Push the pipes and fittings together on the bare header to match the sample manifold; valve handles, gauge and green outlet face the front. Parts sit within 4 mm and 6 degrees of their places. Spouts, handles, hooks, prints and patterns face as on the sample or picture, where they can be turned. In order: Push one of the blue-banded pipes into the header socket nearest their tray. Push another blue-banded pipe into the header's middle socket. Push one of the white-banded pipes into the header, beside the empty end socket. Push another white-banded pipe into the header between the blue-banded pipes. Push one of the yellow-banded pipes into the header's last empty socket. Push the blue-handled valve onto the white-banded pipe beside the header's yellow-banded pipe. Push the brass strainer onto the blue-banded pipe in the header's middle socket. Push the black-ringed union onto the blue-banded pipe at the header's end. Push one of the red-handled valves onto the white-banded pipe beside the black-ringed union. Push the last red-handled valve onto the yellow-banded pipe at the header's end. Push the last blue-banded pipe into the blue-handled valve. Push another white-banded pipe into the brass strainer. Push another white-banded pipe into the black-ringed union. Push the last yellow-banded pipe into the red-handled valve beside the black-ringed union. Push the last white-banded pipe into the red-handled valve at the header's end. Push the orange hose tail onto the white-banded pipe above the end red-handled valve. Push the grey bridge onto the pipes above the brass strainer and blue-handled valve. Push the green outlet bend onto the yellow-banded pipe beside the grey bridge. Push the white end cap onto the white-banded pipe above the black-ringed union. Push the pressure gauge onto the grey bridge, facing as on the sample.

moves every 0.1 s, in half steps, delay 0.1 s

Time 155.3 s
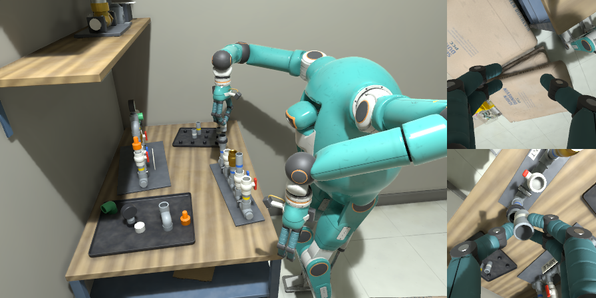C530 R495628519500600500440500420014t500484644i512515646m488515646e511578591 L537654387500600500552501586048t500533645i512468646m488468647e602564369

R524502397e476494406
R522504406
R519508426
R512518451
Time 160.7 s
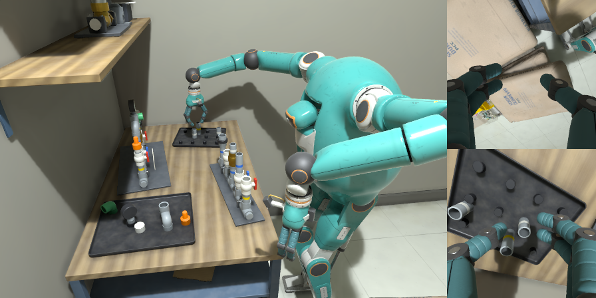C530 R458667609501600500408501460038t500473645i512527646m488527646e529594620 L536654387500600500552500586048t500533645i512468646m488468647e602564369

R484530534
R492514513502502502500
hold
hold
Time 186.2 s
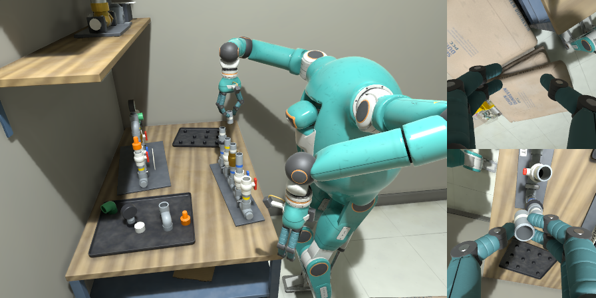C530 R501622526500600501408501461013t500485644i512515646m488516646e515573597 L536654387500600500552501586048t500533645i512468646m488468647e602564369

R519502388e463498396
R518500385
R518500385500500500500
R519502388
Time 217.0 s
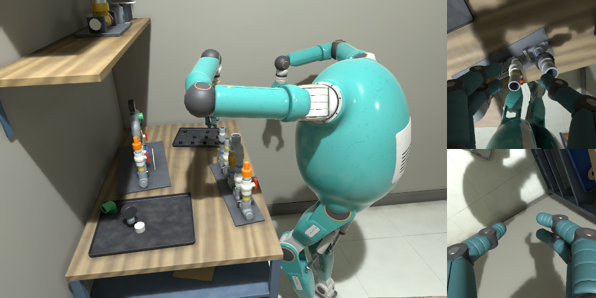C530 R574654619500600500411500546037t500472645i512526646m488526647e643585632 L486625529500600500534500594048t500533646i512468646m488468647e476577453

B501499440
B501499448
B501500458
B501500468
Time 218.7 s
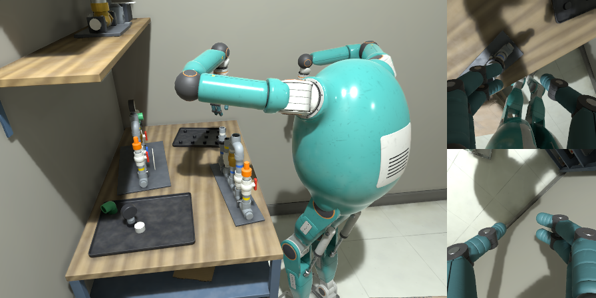C530 R594654623500600500420500560037t500472645i512526646m488526647e668585622 L492625549500600500549500587048t500533646i512468646m488468647e468577479

hold
hold
hold
hold
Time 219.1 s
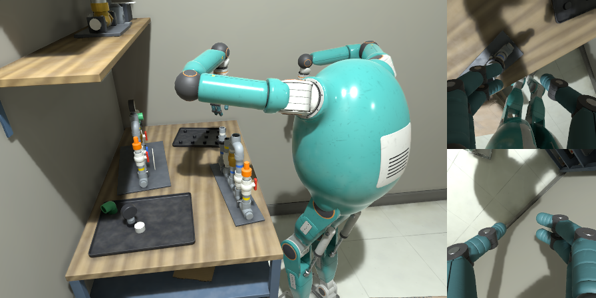C530 R594654623500600500420500560037t500472645i512526646m488526647e668585622 L492625549500600500549500587048t500533646i512468646m488468647e468577479

hold
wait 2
L495502493500492500500
L487506482500480498500
L475514467499462496500
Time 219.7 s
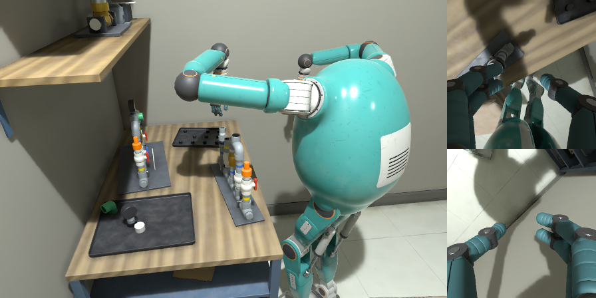C530 R594654623500600500420500560037t500472645i512526646m488526647e668585622 L490626546501600500540499592048t500533646i512468646m488468647e468577477

L463518455497446496500
L453522445497436496500
L448524441499430496500
L448524441501426494500
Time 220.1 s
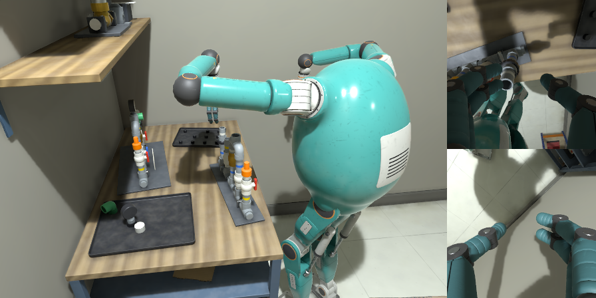C530 R594654623500600500420500560037t500472645i512526646m488526647e668585622 L481630536504600501498500600048t500533646i512468646m488468647e470575462

L448524439501424494500
L446526440499426496500
L444526442501428496500
L445524444503426495500
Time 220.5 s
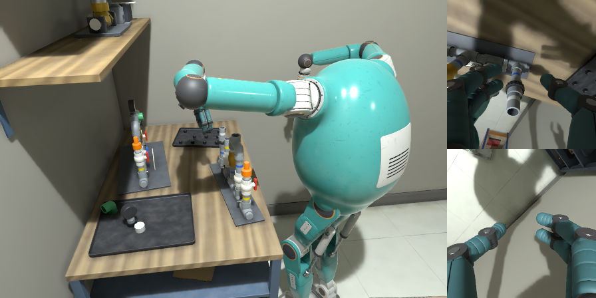C530 R594654623500600500420500560037t500472645i512526646m488526647e668585622 L468637521507600506438499579048t500533646i512468646m488468647e475570446

L445524444503426495500
L443526444504426497500
L443526444504426497500
L443524446504426497500
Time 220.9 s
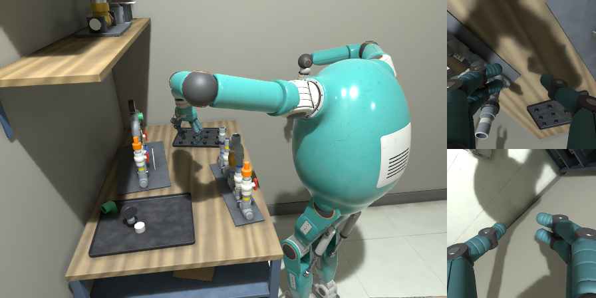C530 R594654623500600500420500560037t500472645i512526646m488526647e668585622 L457641510505599512408500540048t500533646i512468646m488468647e481565437

L443524448504426499500
L441526448504426499500
L441526448504426499500
L440524451504428501500
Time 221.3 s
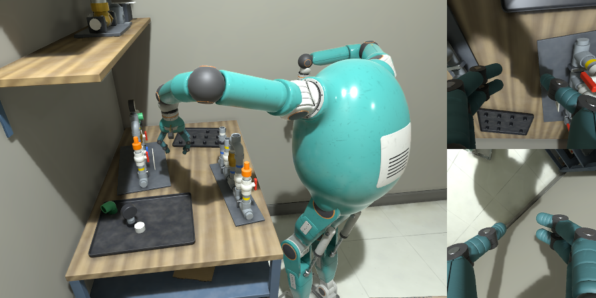C530 R594654623500600500420500560037t500472645i512526646m488526647e668585622 L444647499498599516401500484048t500533646i512468646m488468647e485562433

L440524451505426503500
L440524453505426503500
L440526453505426503500
L438526455503426504500
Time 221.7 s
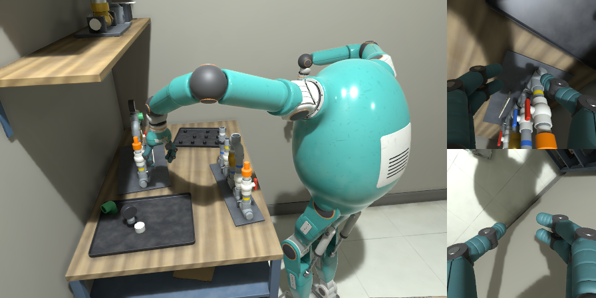C530 R594654623500600500420500560037t500472645i512526646m488526647e668585622 L431652488486598516425500434048t500533646i512468646m488468647e485561432

L437526457503428504500
L437526457503426504500
L435526459501426506500
L435524459499426506500
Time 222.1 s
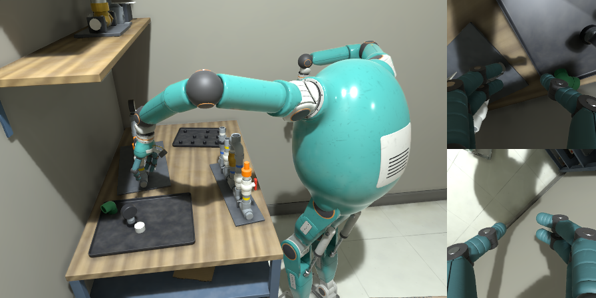C530 R594654623500600500420500560037t500472645i512526646m488526647e668585622 L416658479477597507472500404048t500533646i512468646m488468647e482567434

L433524462501426506500
L433524462499426506500e472540531
L434524464499426506500
L435522470499432506500
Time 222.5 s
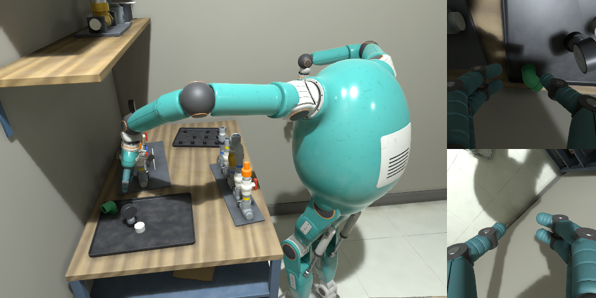C530 R594654623500600500420500560037t500472645i512526646m488526647e668585622 L401663470473596492528500404048t500533646i512468646m488468647e476576441

L443522472497440505500
L459514482496456503500
L476508488498474502500
L489502494500488502500
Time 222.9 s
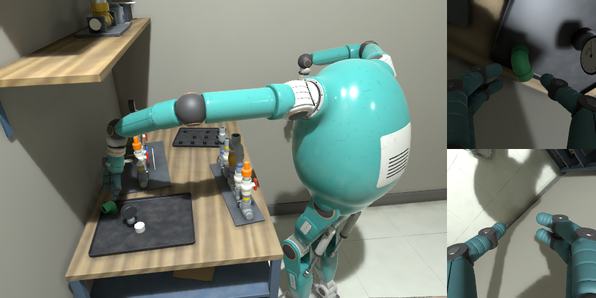C530 R594654623500600500420500560037t500472645i512526646m488526647e668585622 L392667465476595482559500419048t500533646i512468646m488468647e472585450

hold
hold
hold
L496508499498500500500
L492518499
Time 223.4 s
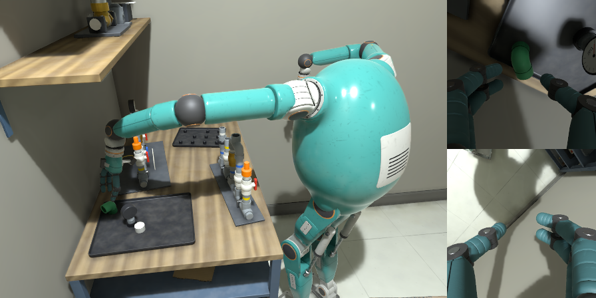C530 R594654623500600500420500560037t500472645i512526646m488526647e668585622 L392667464475595482560500420048t500533646i512468646m488468647e471586451

L490532500
L490542500
L494548501
L498548500
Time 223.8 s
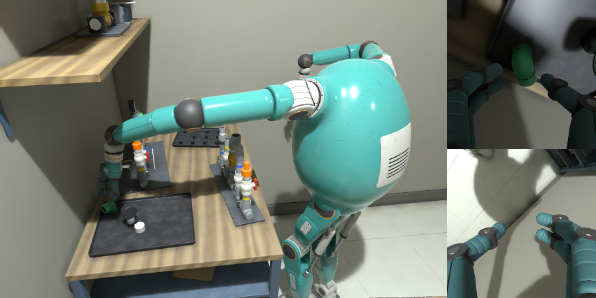C530 R594654623500600500420500560037t500472645i512526646m488526647e668585622 L389674464476595481560500420048t500533646i512468646m488468647e470593455

L500536500
L500522500
L500510500
hold
